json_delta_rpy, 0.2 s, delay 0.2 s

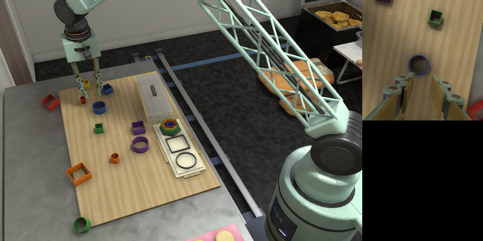R 632 -664 98, -2 2 -100, 100 0 -2, 36. Base. Camera 683 443 925, -27 -68 -68, -93 35 1

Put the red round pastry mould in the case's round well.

{"arm": {"position": {"x": 9.7, "y": -10.3, "z": -4.1}}}
